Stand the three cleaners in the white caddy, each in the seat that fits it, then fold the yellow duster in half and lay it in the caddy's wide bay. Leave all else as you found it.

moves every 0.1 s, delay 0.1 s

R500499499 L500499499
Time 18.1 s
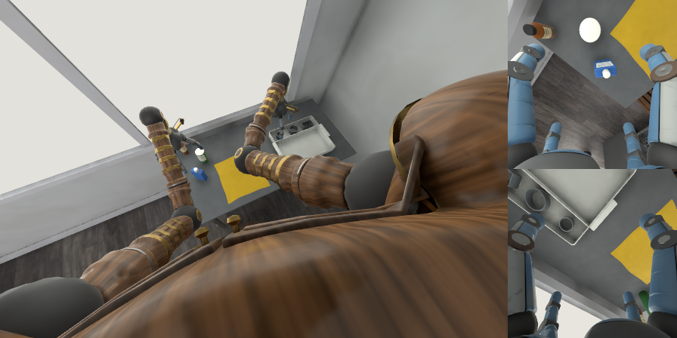C566 R530705419500600500406500465195t500390679i609500679m500609679r391500679e495640320 L402698361500600500594500535196t500610679i610500679m500390679r390500679e437663269

B501498499
B503492498
B506483496
B508475494
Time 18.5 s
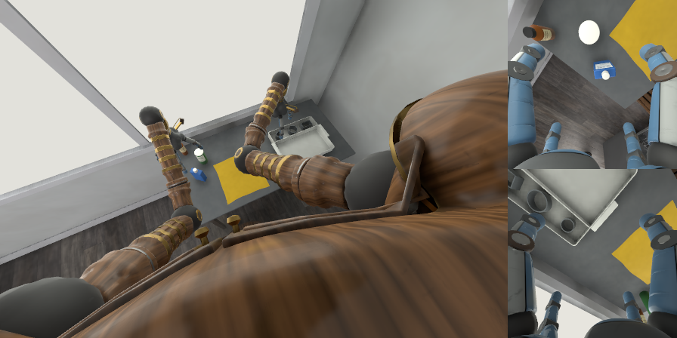C566 R531705420500600500406500465195t500390679i609500679m500609679r391500679e496640321 L402698362500600500594500535196t500610679i610500679m500390679r390500679e438663270

B511467492
B513460490
B515453488
B517448487
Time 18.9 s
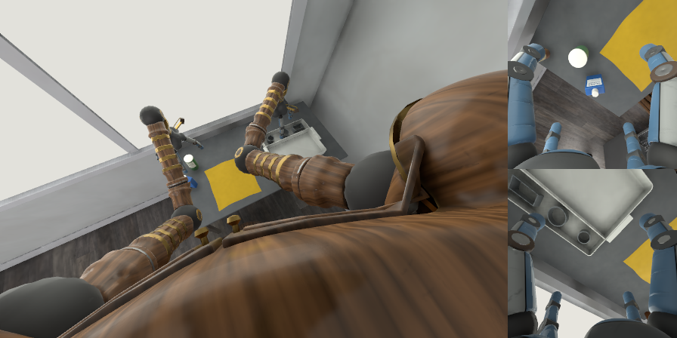C566 R531705420500600500406500465195t500390679i609500679m500609679r391500679e494640320 L402698362500600500594500535196t500610679i610500679m500390679r390500679e436663268

R501499498 L501499498 B519444486
B519441485
B520439484
B520438484
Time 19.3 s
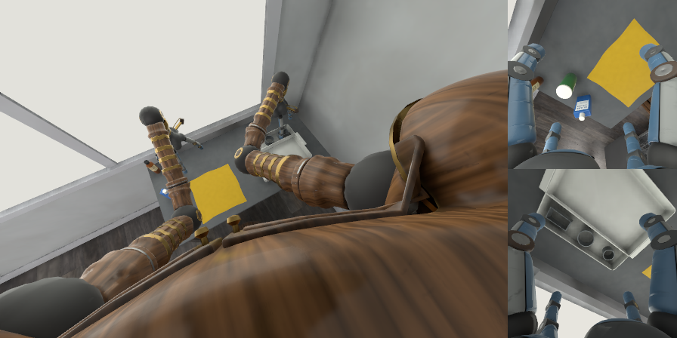C566 R531705419500600500406500465195t500390679i609500679m500609679r391500679e493640318 L402699361500600500594500535196t500610679i610500679m500390679r390500679e435663267

B520437484
B520438484
B520441484
B519444485
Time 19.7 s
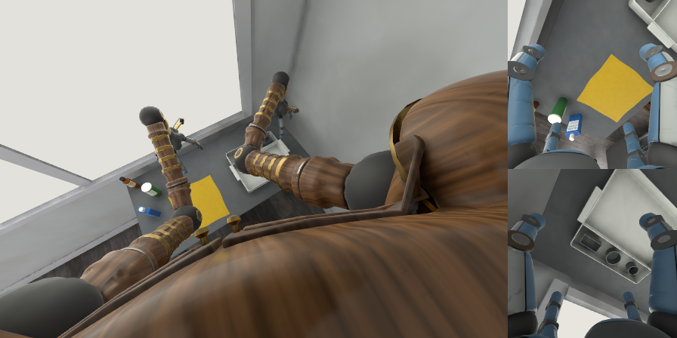C566 R530705419500600500406500465195t500390679i609500679m500609679r391500679e492640318 L402698361500600500594500535196t500610679i610500679m500390679r390500679e434663266

B517449487
B515454489
B513461490
B511468491
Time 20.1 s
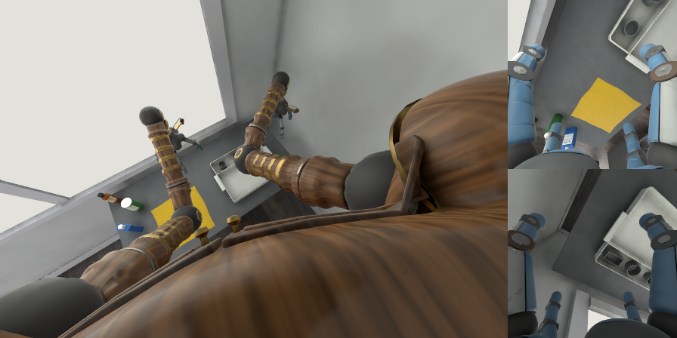C566 R530705418500600500406500465195t500390679i609500679m500609679r391500679e492640318 L401698361500600500594500535196t500610679i610500679m500390679r390500679e435663266

B508475493
B506483496
B503492498
hold
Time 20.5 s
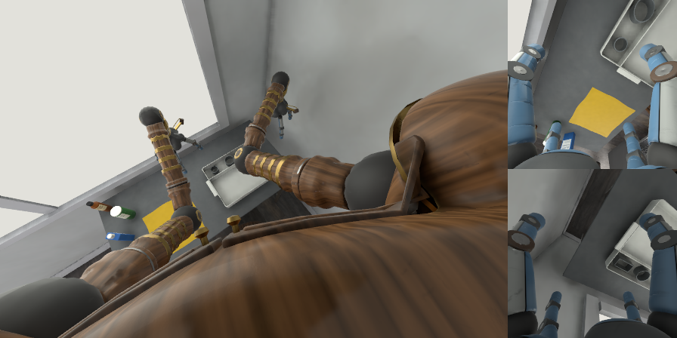C566 R529705418500600500406500465195t500390679i609500679m500609679r391500679e493640319 L401698361500600500594500535196t500610679i610500679m500390679r390500679e435663268

hold
hold
hold
hold
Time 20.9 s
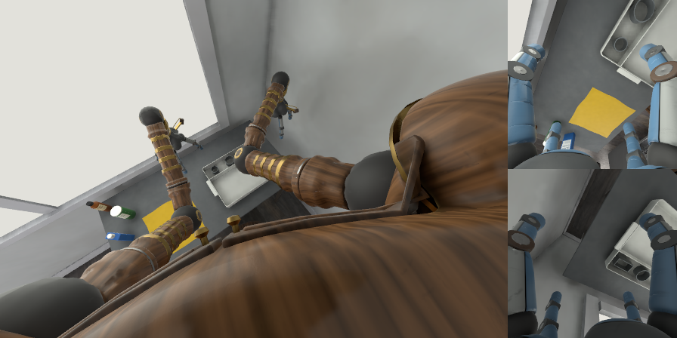C566 R531705419500600500406500465195t500390679i609500679m500609679r391500679e496640321 L402698361500600500594500535196t500610679i610500679m500390679r390500679e438663270

hold
hold
hold
hold
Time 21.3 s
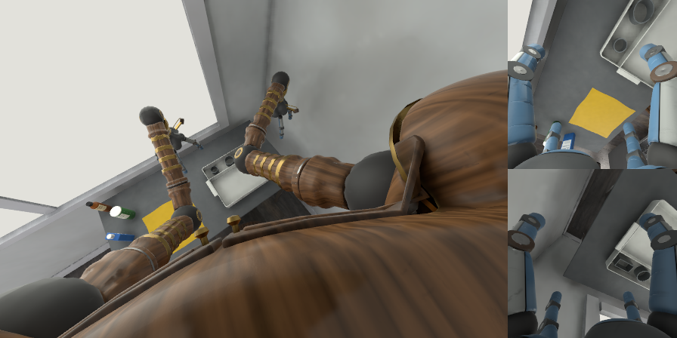C566 R530705419500600500406500465195t500390679i609500679m500609679r391500679e495640320 L402698361500600500594500535196t500610679i610500679m500390679r390500679e437663269

hold
R500499499e511507501
Re520515498
Re523516498
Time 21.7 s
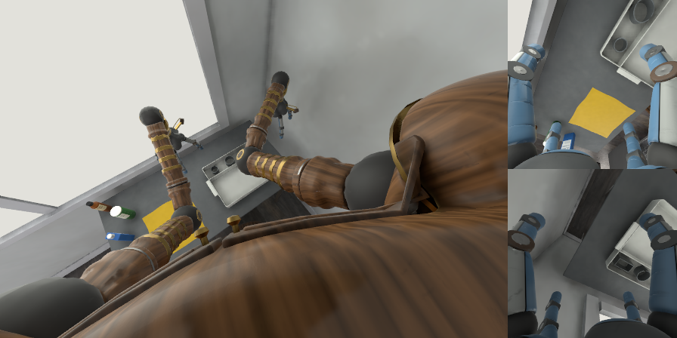C566 R530705419500600500406500465195t500390679i609500679m500609679r391500679e497642320 L402698361500600500594500535196t500610679i610500679m500390679r390500679e438663269

Re523514499
Re523512499
Re523511500
Re522510501
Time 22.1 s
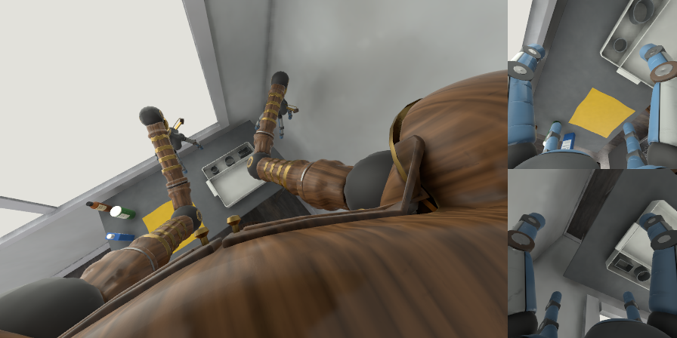C566 R530705419501600500406501465195t500390679i609500679m500609679r391500679e507649318 L402698361500600500594500535196t500610679i610500679m500390679r390500679e437663269

Re521509501
Re521508502
Re520506502
Re519505502
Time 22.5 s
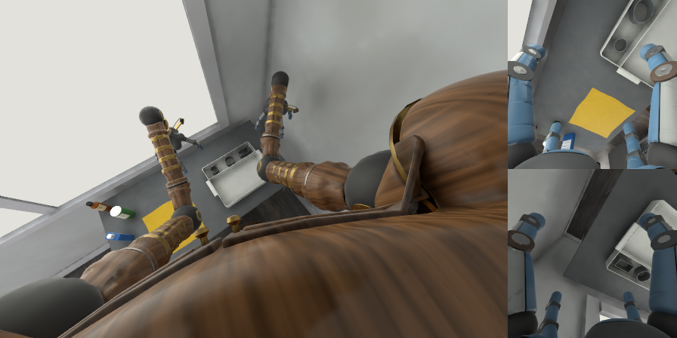C566 R530705419501600500406501465195t500390679i609500679m500609679r391500679e517654317 L402698361500600500594500535196t500610679i610500679m500390679r390500679e437663269

Re519505503
Re518504503
Re517503503
Re517502503
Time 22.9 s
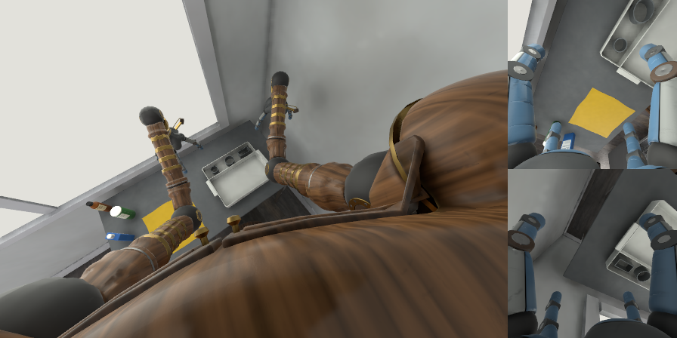C566 R530705419501600500406500465195t500390679i609500679m500609679r391500679e525657317 L402698361500600500594500535196t500610679i610500679m500390679r390500679e437663269

Re517502504
Re515501504
hold
hold
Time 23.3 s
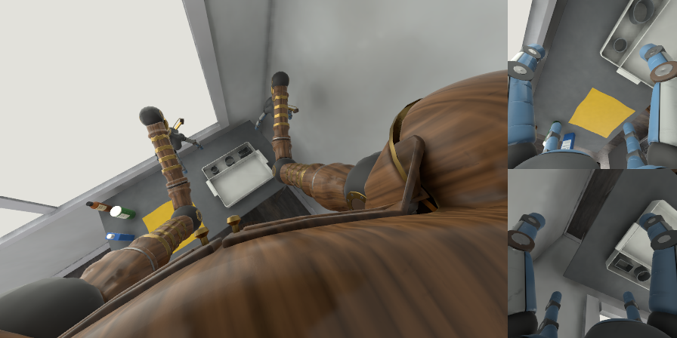C566 R530705419501600500406500465195t500390679i609500679m500609679r391500679e532658317 L402698361500600500594500535196t500610679i610500679m500390679r390500679e437663269

hold
R496494506500505500500t500505500i495500500m500495500r505500500 L491502493500510500500t500495500i495500500m500505500r505500500
R492488515500510500500t500510500i490500500m500490500r510500500 L482505486500520500500t500489500i489500500m500511500r511500500
R488483523500511500500t500511500i489500500m500489500r511500500 L474508480500523500500t500488500i488500500m500512500r512500500
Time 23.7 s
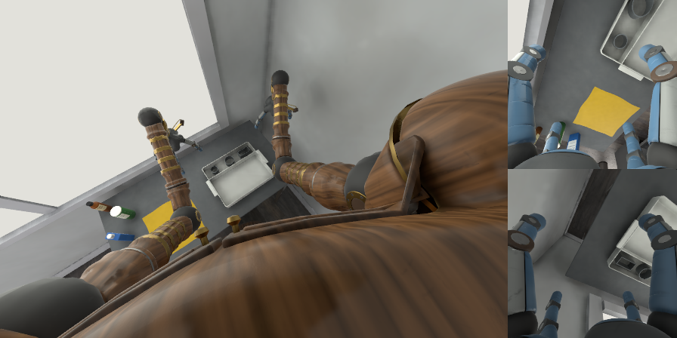C566 R529704422500600500405500470193t500393679i606500679m500606679r394500679e532658318 L399699360500600500597500525194t500607679i606500679m500394679r393500679e436663269

R486480528500511500500t500509500i489500500m500489500r511500500 L469510476500524500500t500491500i489500500m500511500r511500500
R485477532501511500500t500506500i489500500m500489500r511500500 L465512473500524500500t500494500i489500500m500511500r511500500
R485476533501512500500t500505500i489500500m500489500r511500500 L464512471500523500500t500495500i489500500m500511500r511500500
R484476533501512500500t500506500i489500500m500489500r511500500 L463512470500523500500t500495500i489500500m500511500r511500500
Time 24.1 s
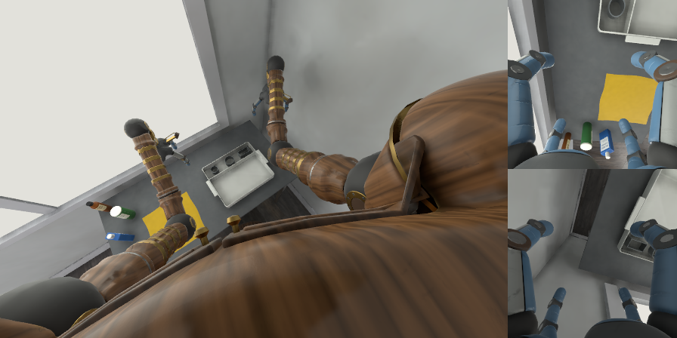C566 R523695435500600499401500487167t500405679i592500679m500592679r408500679e527648331 L385704349500600500599500488166t500594679i591500679m500409679r409500679e432665262

R485476533501511500500t500507500i489500500m500489500r511500500 L463511471500523500500t500493500i489500500m500511500r511500500
R487479529501511500500t500508500i491500500m500491500r509500500 L463512471500523500500t500492500i489500500m500511500r511500500
R489482524501511500500t500508500i496500500m500496500r504500500 L463512471500523500500t500491500i489500500m500511500r511500500
R492487517501511500500t500509500i497500500m500497500r503500500 L463512471500523501500t500491500i488500500m500511500r512500500
